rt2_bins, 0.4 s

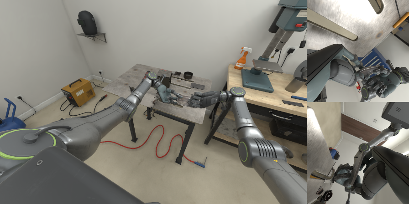R 732 84 1034, 26 94 -24, -96 28 4, 7, tips 21 38 128, 21 73 130, 8 52 88, -11 48 79, -25 47 71. L 726 138 1018, -27 -93 24, 3 24 97, 0, tips 19 -45 148, 32 -63 149, 1 -63 148, -11 -44 76, -24 -45 69. Head 26 42. Camera 134 38 1511, 66 33 -67, 44 -90 0

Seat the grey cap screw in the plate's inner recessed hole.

0 122 106 149 120 130 122 187 126 117 131 127 139 128 128 128 128 128 128 128 128 128 128 128 129 127 127 129 130 255 128 128 128 128 128 128 128 128 128 128 128 128 128 128 128 128 128
